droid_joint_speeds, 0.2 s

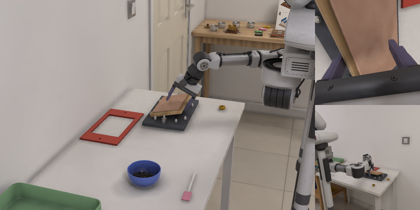R joints 95 91 -88 126 78 -68 -59, 669 -208 59, 45 1 -89, 89 4 45, 80. Torso joints 565. Base. Camera 182 1476 825, 30 -86 -41, -95 -33 0

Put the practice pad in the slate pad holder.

[-0.08, 0.05, -0.02, -0.09, 0.14, -0.13, -0.04, 0.27, 0.000, 0.000, 0.000, 0.00]
